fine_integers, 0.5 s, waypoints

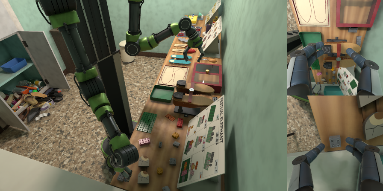R 427 -372 42, 0 0 -100, 93 37 0, 54, tips 0 -36 146, 12 35 147, -12 35 147. L 342 400 291, -1 0 -100, 94 34 -1, 58, tips 0 38 145, 12 -37 147, -12 -37 147. Base. Camera 803 -517 869, -54 52 -66, 74 67 -8
42735,-37156,4203,17677,25963,69,5352,0,-3582,14553,1151,3480,14659,-1151,3480,14659,34167,39960,29051,-18035,-25677,61,5754,0,3794,14538,1151,-3670,14687,-1151,-3670,14687,0,0,0

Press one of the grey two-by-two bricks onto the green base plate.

42787,-37297,2174,17581,26054,54,3636,0,-2651,14556,1152,2560,14662,-1151,2560,14662,34201,39941,29046,-18032,-25615,98,5782,0,3827,14622,1152,-3705,14691,-1151,-3705,14691,-4,-6,-2
